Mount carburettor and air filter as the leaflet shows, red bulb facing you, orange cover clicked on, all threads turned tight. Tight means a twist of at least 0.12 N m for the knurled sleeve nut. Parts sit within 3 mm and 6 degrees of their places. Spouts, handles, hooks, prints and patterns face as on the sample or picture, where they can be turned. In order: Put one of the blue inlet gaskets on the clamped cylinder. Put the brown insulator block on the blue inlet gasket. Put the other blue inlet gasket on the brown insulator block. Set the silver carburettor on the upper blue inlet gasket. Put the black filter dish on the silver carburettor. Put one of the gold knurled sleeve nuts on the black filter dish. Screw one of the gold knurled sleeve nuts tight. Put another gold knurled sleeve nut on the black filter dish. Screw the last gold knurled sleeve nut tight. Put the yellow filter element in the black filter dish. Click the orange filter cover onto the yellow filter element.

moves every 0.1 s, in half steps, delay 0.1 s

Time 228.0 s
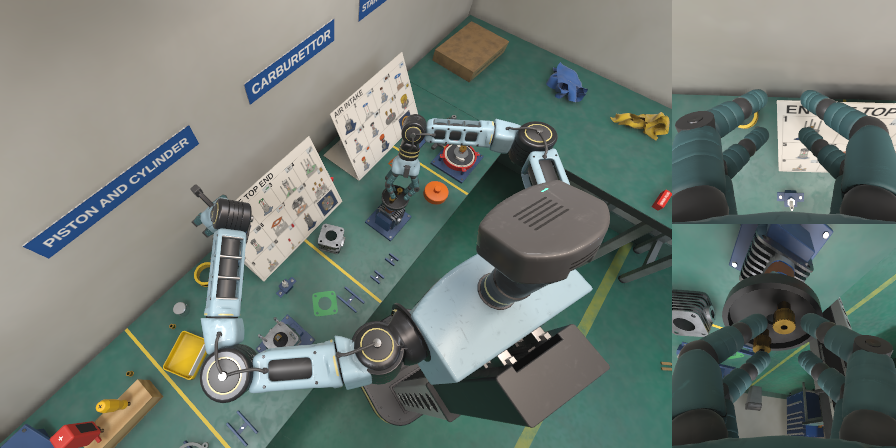C564 R549735393499592461600500496026t519479631i519521631m481521631r481479631e624673390 L414699352450577540563500578026t518521631i519479631m481478631r481521631e449672255

R516498503500356500500e421488496
R515498507500358500500e434484494 Le501508506
R512498509502358500500
R510498510502358500500
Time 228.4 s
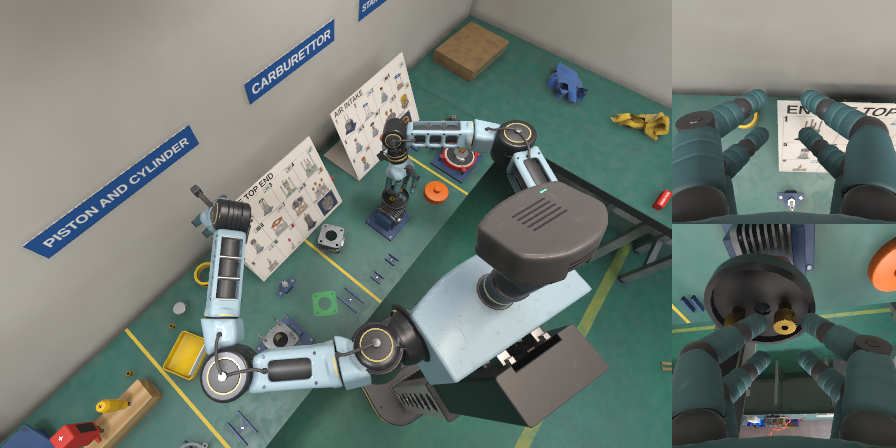C564 R551735394529592474567501574026t519479631i519521631m481521631r481479631e611672390 L414700352450577540563500578026t518521631i519479631m481478631r481521631e449672255

R506500511500356500500
R505498513500356500500
R501500513500358500500
R500498512500358500500t500504500i500494500m500495500r500505500
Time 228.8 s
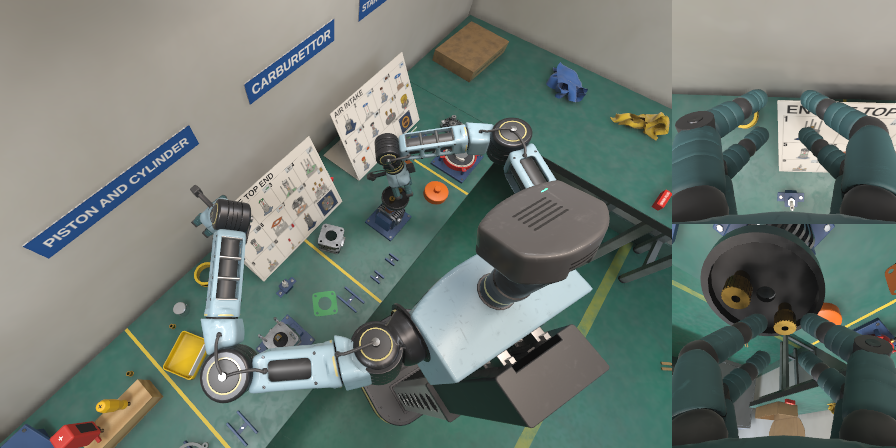C564 R552735396539592501497500600026t519479631i519521631m481521631r481479631e606669389 L414700352450577540563500578026t518521631i519479631m481478631r481521631e449673255

R496500509500358500500i500490500m500491500
R494498509500362500500t500504500i500495500m500496500r500505500
R493500505500382500500t500504500i500495500m500496500r500505500e542476503
R495498503500412500500t500504500i500501500m500497500r500505500 Le499498504
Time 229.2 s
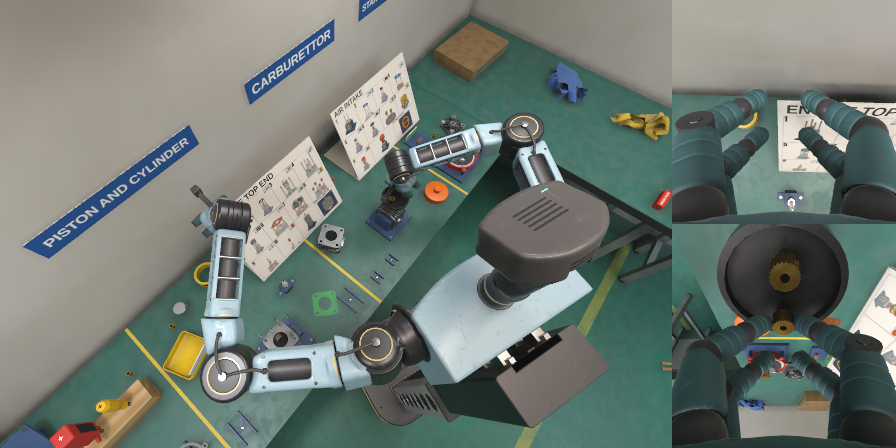C564 R551735399521592533416500554015t519484631i519515631m481515631r481484631e612665390 L414700352450577540563500578026t518521631i519479631m481478631r481521631e449673255

R500498500500470500500t500504500
R504498499500526500500t500507497i500487495m500490496r500510495
R507500495500580500500t500513494i500474488m500480490r500520489
R510500492500616500500t500518490i500467481m500474484r500526483
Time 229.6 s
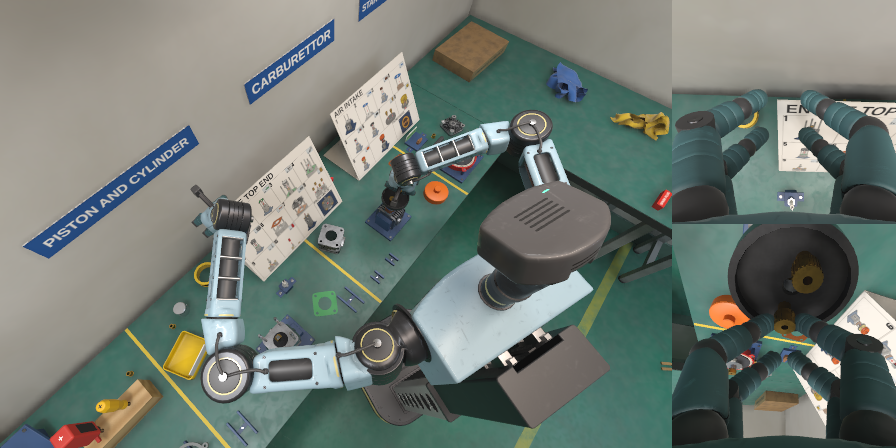C564 R550735400514592536407500537013t519486631i519516631m481511630r481490630e615663390 L415699352450577540563500578026t518521631i519479631m481478631r481521631e449672255

R511500488500636500500i500470482m500479487r500521487
R509498486500642500500t500520490i500470482m500479487r500522487
R508498483500642500500i500470483r500521487
R506498483500642500500
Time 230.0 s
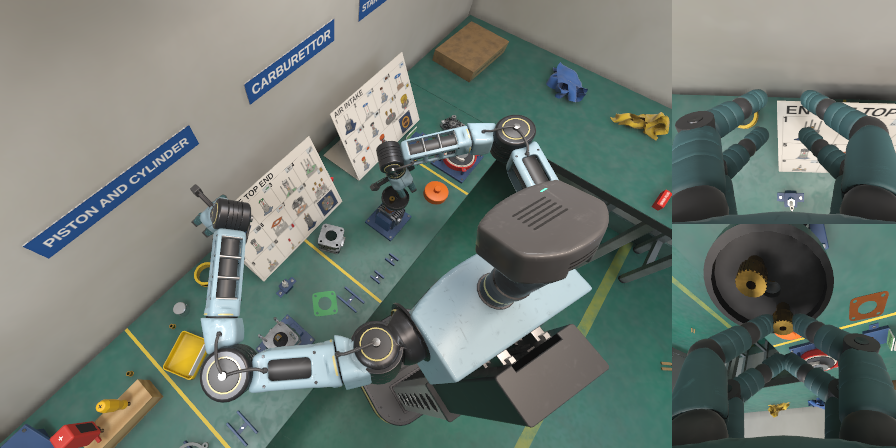C564 R552735398535592516458500591010t519487630i519512630m481505628r481495627e608667389 L414700352450577540563500578026t518521631i519479631m481478631r481521631e449672255

R501498484500642500500
R497498483500642500500
R495498485500642500500
R493498486500642500500
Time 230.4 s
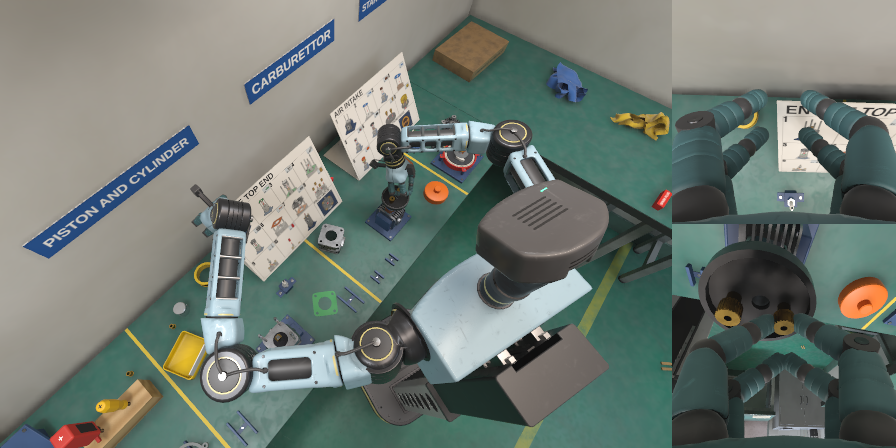C564 R552735395535592483543500590010t518487630i519513631m481505628r481495627e607671389 L414700352450577540563500578026t518521631i519479631m481478631r481521631e449672255

R492498490500642500500e556510506
R489498492500642500500e564502505
R489498496500642500500t500518491i500468481
R488498498500642500500
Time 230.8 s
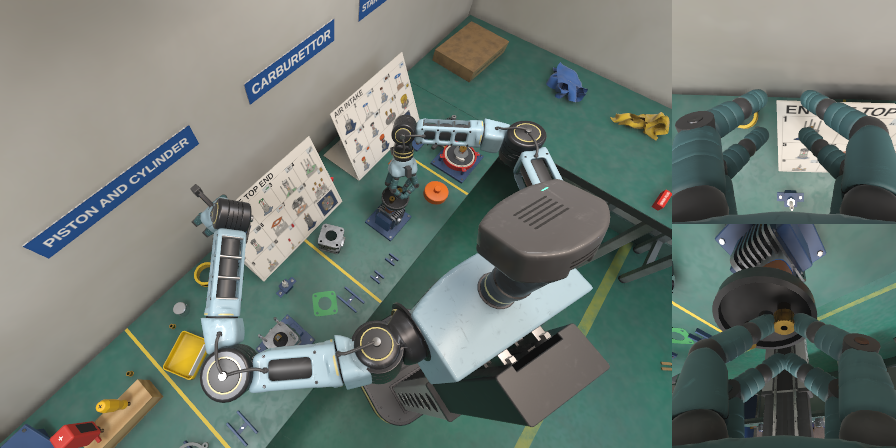C564 R549735393506592462599500515009t519487630i519513631m481505628r481495627e617673390 L414700352450577540563500578026t518521631i519479631m481478631r481521631e449672254

R489498502500642502500
R489498504500642502500
R491498506498644502500
R492498509498644502500
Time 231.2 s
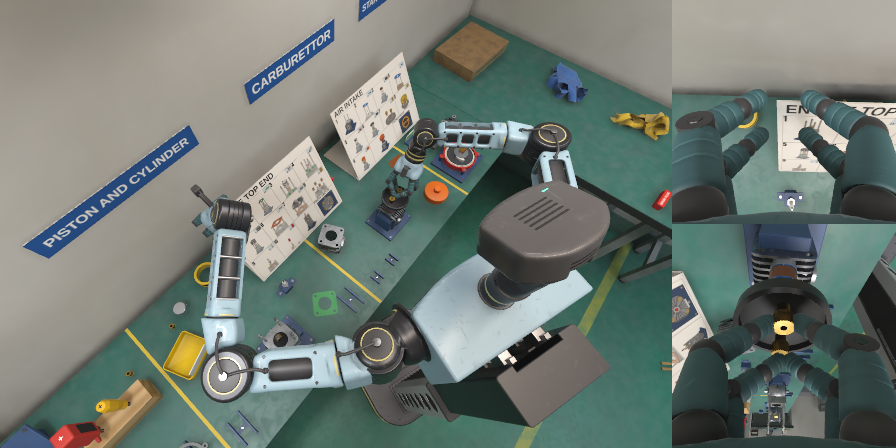C564 R546735394475593472575501434009t519487630i519513631m481505628r481495627e632673389 L415699352450577540563500578026t518521631i519479631m481478631r481521631e449672255

R496498511498642502500e545478489
R498498512500642502500e524476495
R502498511500642502500e506486499
R504498511500640502500t500514494i500476487m500484491r500516491e487496505
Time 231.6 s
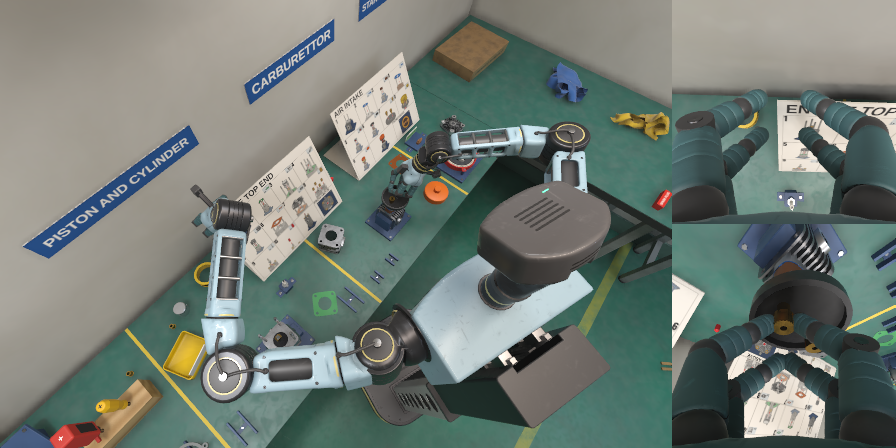C564 R545735396462592501499501400009t518487630i519513631m481505628r481495627e641670387 L414699352450577540563500578026t518521631i519479631m481478631r481521631e449672255

R504496509500620502500t500505498i500491496m500494497r500506497e474498509
R505496507500594502500t500499500i500502500m500501500r500499500e467498510
R505498505500556500500t500498500i500504500m500503500r500497500
R504498501500526500500t500496500i500505500m500505500r500495500
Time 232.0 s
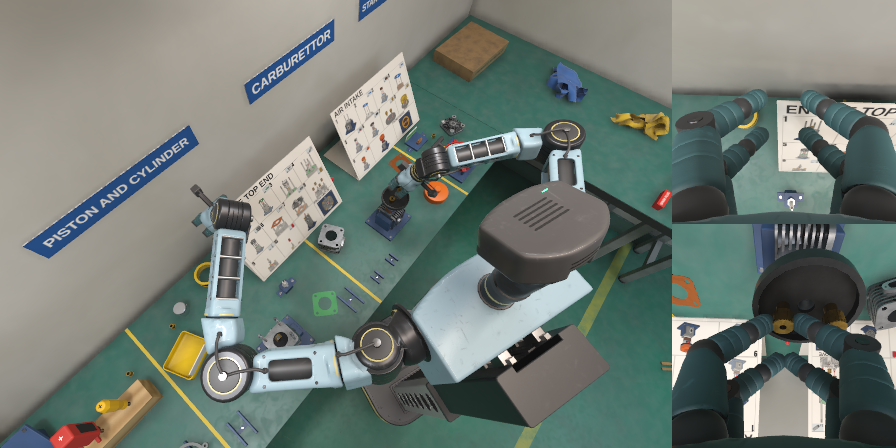C564 R546735398469592524440500420012t518485630i519514631m481507628r481494628e638669388 L414699352450577540563500578026t518521631i519479631m481478631r481521631e449672255

Rt500494500i500507500m500509502r500490502
R502500498500502500500t500495500i500505500m500510502r500489502
R502500498t500498500m500509502r500491502
hold
